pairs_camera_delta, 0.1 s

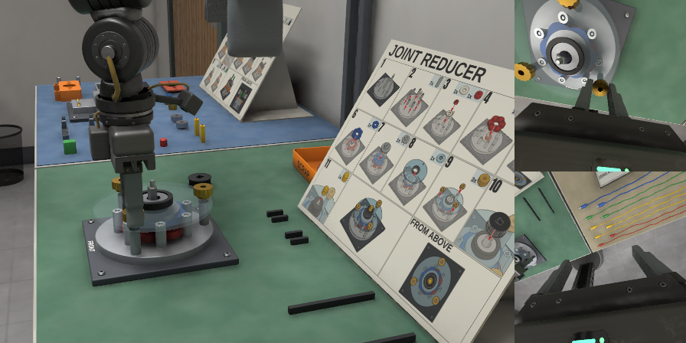R -10 -77 295, -1 94 34, 15 34 -93, 110. L -158 51 790, -1 94 34, 32 33 -89, 27. Base. Camera 398, 1 -94 -34

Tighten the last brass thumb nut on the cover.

R: position x=+0 y=+0 z=+0 | L: position x=+0 y=+0 z=+0 rotation rx=+0.0 ry=+1.2 rz=+0.5 grip=-27 | base forward=+0 left=+0 turn_left=+0.0
